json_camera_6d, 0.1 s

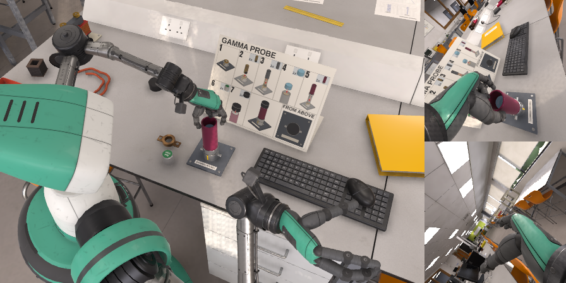R 252 156 610, 98 -15 -15, 0 71 -70, 96, tips 15 -12 123, 21 106 124, 4 106 125, -13 107 122, -28 104 102. L -5 -56 1131, 4 64 77, -99 15 -7, 39, tips 15 -10 124, 15 -83 126, 7 -43 74, -10 -40 65, -22 -39 58. Base. Camera 1019, -4 -63 -78
{"right": {"position": [0.252, 0.156, 0.610], "rotation": [-0.209, -0.687, -0.695, 0.001, 0.711, -0.703], "gripper": 0.096, "thumb": [0.015, -0.012, 0.123], "index": [0.021, 0.106, 0.124], "middle": [0.004, 0.106, 0.125], "ring": [-0.013, 0.107, 0.122], "little": [-0.028, 0.104, 0.102]}, "left": {"position": [-0.005, -0.056, 1.131], "rotation": [0.164, 0.755, -0.635, -0.986, 0.153, -0.074], "gripper": 0.039, "thumb": [0.015, -0.010, 0.124], "index": [0.015, -0.083, 0.126], "middle": [0.007, -0.043, 0.074], "ring": [-0.010, -0.040, 0.065], "little": [-0.022, -0.039, 0.058]}, "base": [0.000, 0.000, 0.000]}

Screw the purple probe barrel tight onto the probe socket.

{"right": {"position": [0.252, 0.156, 0.610], "rotation": [-0.209, -0.688, -0.695, 0.001, 0.711, -0.703], "gripper": 0.096, "thumb": [0.015, -0.012, 0.123], "index": [0.021, 0.106, 0.124], "middle": [0.004, 0.106, 0.125], "ring": [-0.013, 0.107, 0.122], "little": [-0.028, 0.104, 0.102]}, "left": {"position": [-0.004, -0.057, 1.131], "rotation": [0.269, 0.736, -0.621, -0.962, 0.231, -0.143], "gripper": 0.039, "thumb": [0.014, -0.010, 0.124], "index": [0.015, -0.083, 0.126], "middle": [0.007, -0.043, 0.074], "ring": [-0.010, -0.041, 0.066], "little": [-0.022, -0.039, 0.060]}, "base": [0.000, 0.000, 0.000]}
